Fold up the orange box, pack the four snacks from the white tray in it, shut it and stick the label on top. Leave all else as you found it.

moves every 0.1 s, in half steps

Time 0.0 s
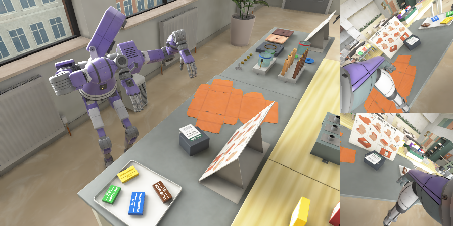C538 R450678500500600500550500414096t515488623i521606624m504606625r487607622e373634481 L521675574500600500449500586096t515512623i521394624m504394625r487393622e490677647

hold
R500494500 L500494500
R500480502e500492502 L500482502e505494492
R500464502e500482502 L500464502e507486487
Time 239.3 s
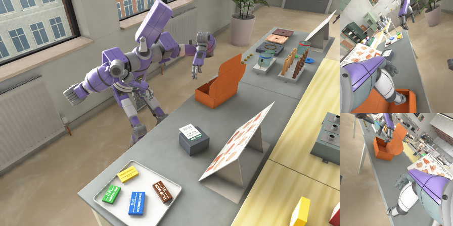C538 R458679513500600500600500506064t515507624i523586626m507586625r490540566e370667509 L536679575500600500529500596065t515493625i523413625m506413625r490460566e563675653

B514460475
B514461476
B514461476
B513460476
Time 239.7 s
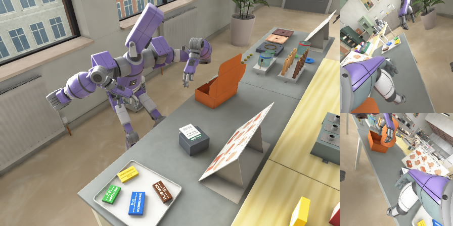C538 R439679497500600500600500498064t515507624i523586626m507586625r490540566e351667498 L522679552500600500536500593065t515493625i523413625m506413625r490460566e554675628

B513461476
B513462477
B513464478
B512465479
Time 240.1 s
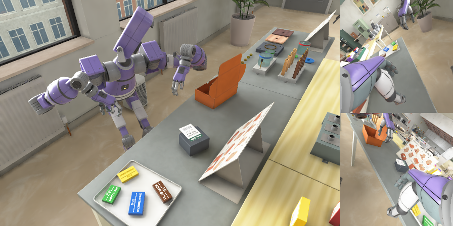C538 R420679482500600500600500491064t515507624i523586626m507586625r490540566e333667490 L507679531500600500542500591065t515493625i523413625m506413625r490460566e545675605

B511466479
B511467480
B510470482
B510472483
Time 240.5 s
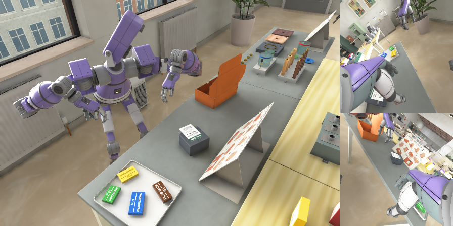C538 R404679470500600500599500485064t515507624i523586626m507586625r490540566e317667484 L493679515500600500548500588065t515493625i523413625m506413625r490460566e535675586

B509474484
B508478486
L500500502 B507480488
B506483490
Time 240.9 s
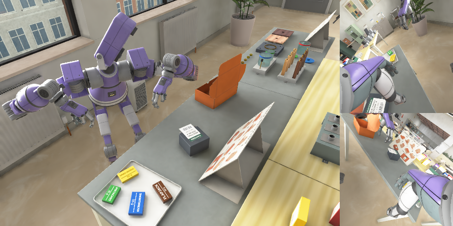C538 R391679463500600500598500481064t515507624i523586626m507586625r490540566e305667480 L482679503500600500552500586065t515493625i523413625m506413625r490460566e527675573

B505486491
B504489493
B503492495
B502494497
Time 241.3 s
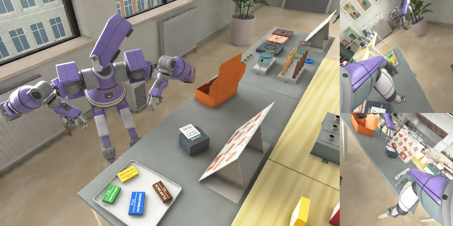C538 R385679459500600500598500479064t515507624i523586626m507586625r490540566e299667478 L477679498500600500553500585065t515493625i523413625m506413625r490460566e523675566

hold
hold
hold
hold
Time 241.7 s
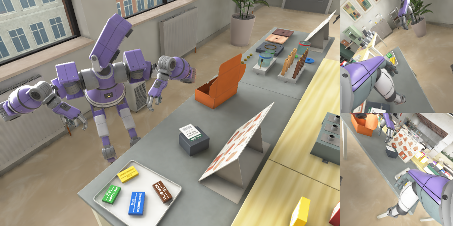C538 R384679459500600500598500479064t515507624i524586626m507586625r490540566e298667478 L476679497500600500554500584065t515493625i523413625m506413625r490460566e523675565

hold
R509506485t500501500i500499500m500499500 L491504483500502500500t500502500i500498500m500498500
R523510466500502500500t500505500m500498500 L483510462500504500500t500508500i500492500m500492500
R539518443t500501500m500499500 L474518435500508500500t500513500i500488500m500487500
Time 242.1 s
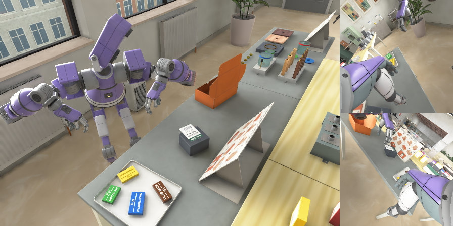C538 R387680454500600500597500478061t515509624i523585626m506585625r490540566e301669475 L474680492500600500555500583074t515497625i523408625m506409625r490460566e522677560

R551524426500504500500 L467522419500510500500t500514499i500488500m500486500
R555528417500506500500 L460526408500510500500i500492500
R558528415 L458526404500510500500i500496500
R558528415498504500500 L458526404498512500500
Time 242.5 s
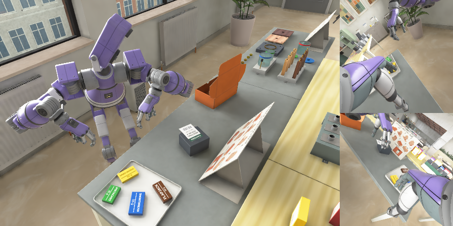C538 R399686436499600501597501475062t515509624i523585626m506585625r490540566e315675464 L465686472500600501562500578096t515509624i524397625m506397625r490460566e516682539

R560530413498506500500 L458526404498512500500
R560528413e565506470 L458526404498510500500
R558528415498504498500 L460526404498510500500
R558530413498506498500 L458528402498512500500
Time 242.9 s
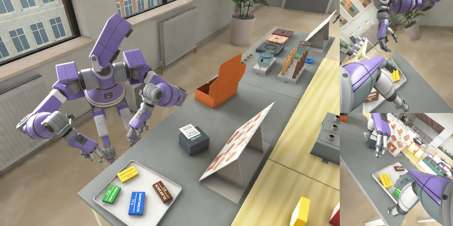C538 R412693418500600501596501472062t515509624i523585626m506585625r490540566e330677457 L456692451500600501568499573096t515509624i524397625m506397625r490460566e506684522

R558534413498506500500 L458528402498512500500
R556542415496506500500 L458534404498512500500
R551548422 L462540410498510500500
R546550432498504500500 L465550417498510500500
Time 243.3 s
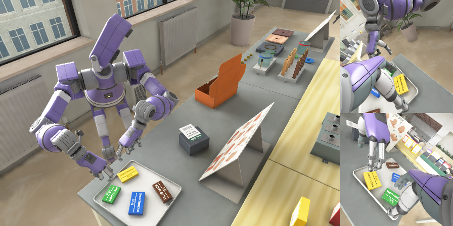C538 R423702401500600501595501469062t515509624i523585626m506585625r490540566e347678453 L447699431500600501575499567096t515509624i524397625m506397625r490460566e493683508

R539548441498504500500 L469554423496510500500
R526534458 L477546440496508500500
R514516477 L484530458498506500500
R505504490498502498500 L492516479
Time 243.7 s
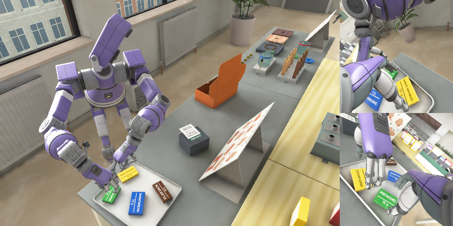C538 R428708393500600501595501467062t515509624i523585626m506585625r490540566e358677453 L443708420500600501578499562096t515509624i524397625m506397625r490460566e481682500

hold
hold
hold
hold
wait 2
